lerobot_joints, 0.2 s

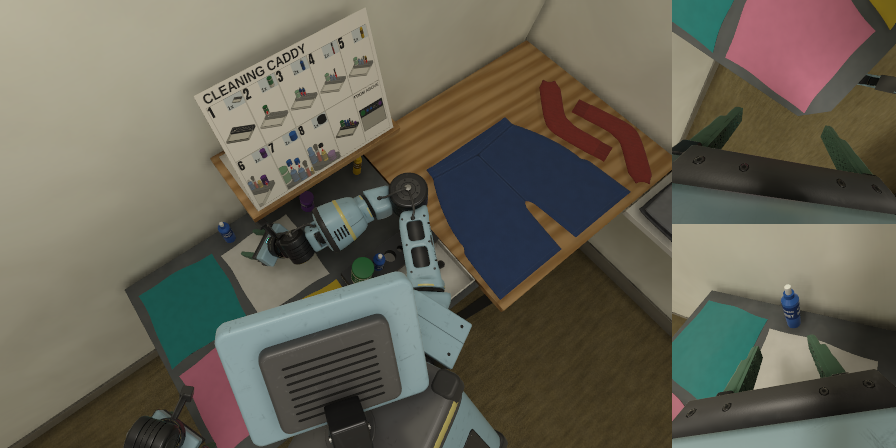R joints -48 120 71 119 41 -51 71, 611 -259 121, 76 12 -64, 16 -99 0, 64. L joints 124 48 -73 120 99 -104 -16, 435 201 184, 0 0 -100, -100 0 0, 110. Torso joints 315. Base. Camera 188 -29 1210, 21 -35 -92, -86 -52 0
{"right_j1.pos": -47.5, "right_j2.pos": 120.4, "right_j3.pos": 70.6, "right_j4.pos": 118.6, "right_j5.pos": 41.0, "right_j6.pos": -51.3, "right_j7.pos": 71.3, "right_grip.pos": 58, "left_j1.pos": 123.8, "left_j2.pos": 47.5, "left_j3.pos": -73.4, "left_j4.pos": 120.3, "left_j5.pos": 99.2, "left_j6.pos": -104.4, "left_j7.pos": -16.1, "left_grip.pos": 100, "t1.pos": 315.3, "forward.pos": 0.0, "left.pos": 0.0, "turn_left.pos": 0.0}

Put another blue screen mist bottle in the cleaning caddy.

{"right_j1.pos": -48.5, "right_j2.pos": 125.5, "right_j3.pos": 70.3, "right_j4.pos": 110.9, "right_j5.pos": 41.4, "right_j6.pos": -50.0, "right_j7.pos": 72.5, "right_grip.pos": 58, "left_j1.pos": 123.8, "left_j2.pos": 47.6, "left_j3.pos": -73.4, "left_j4.pos": 120.3, "left_j5.pos": 99.2, "left_j6.pos": -104.4, "left_j7.pos": -16.1, "left_grip.pos": 100, "t1.pos": 315.5, "forward.pos": 0.0, "left.pos": 0.0, "turn_left.pos": 0.0}
